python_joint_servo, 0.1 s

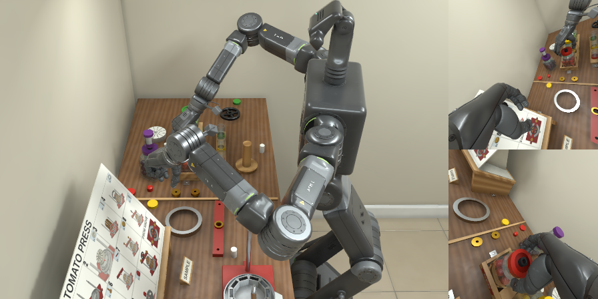R joints 100 35 -118 106 64 -37 46, 474 -66 138, -1 -1 -100, 76 65 -1, 61, tips 15 8 124, 24 84 125, 7 84 125, -10 42 59, -22 41 54. L joints 86 79 -65 111 98 -73 -1, 418 331 332, 0 0 -100, -82 57 0, 26, tips 14 -26 124, 24 -67 125, 6 -67 125, -10 -40 66, -22 -39 60. Torso joints 385. Base. Camera 111 1220 1191, 13 -77 -63, -99 -17 0
right.servo_j([1.741, 0.614, -2.056, 1.854, 1.116, -0.641, 0.803])
right.gripper.move(0.061)
right.move_thumb(0.015, 0.008, 0.124)
right.move_index(0.024, 0.084, 0.125)
right.move_middle(0.007, 0.084, 0.125)
right.move_ring(-0.010, 0.042, 0.059)
right.move_little(-0.022, 0.041, 0.054)
left.servo_j([1.506, 1.374, -1.128, 1.935, 1.714, -1.281, -0.020])
left.gripper.move(0.026)
left.move_thumb(0.014, -0.026, 0.124)
left.move_index(0.024, -0.067, 0.125)
left.move_middle(0.006, -0.067, 0.125)
left.move_ring(-0.010, -0.040, 0.066)
left.move_little(-0.022, -0.039, 0.060)
torso.move(0.385)
base.move(0.000, 0.000, 0.000)

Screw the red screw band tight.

right.servo_j([1.761, 0.616, -2.090, 1.766, 1.525, -0.506, 0.202])
right.move_ring(-0.010, 0.039, 0.063)
right.move_little(-0.021, 0.039, 0.057)
left.servo_j([1.507, 1.373, -1.128, 1.935, 1.714, -1.281, -0.019])
left.move_thumb(0.015, -0.026, 0.124)
left.move_little(-0.021, -0.039, 0.060)
